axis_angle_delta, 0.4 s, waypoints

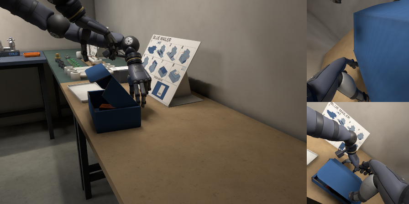R 458 -46 1036, 2 2 -100, 100 8 2, 68, tips 15 6 124, 21 88 125, 4 88 125, -13 89 122, -27 90 109. L 592 -23 860, 0 0 -100, -3 100 0, 89, tips 15 5 124, 24 -98 126, 7 -99 125, -10 -40 66, -21 -39 60. Base. Camera 343 -860 1170, 33 88 -34, 94 -35 1

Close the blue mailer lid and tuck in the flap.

right position: -0.1 0.7 0.0; rotation: -0.22 0.51 -0.83 5.8; gripper: 6.8; thumb: 0.0 0.0 0.0; index: 0.0 0.0 0.0; middle: 0.0 0.1 0.0; ring: 0.0 0.0 0.0; little: 0.0 0.0 0.0
left position: 0.0 0.0 0.0; rotation: -0.78 -0.60 0.16 0.3; gripper: 8.8; thumb: 0.0 0.0 0.0; index: 0.0 0.1 0.0; middle: 0.0 0.0 0.0; ring: -0.1 0.0 0.0; little: 0.1 0.0 0.0
base: 0.0 0.0 0.0
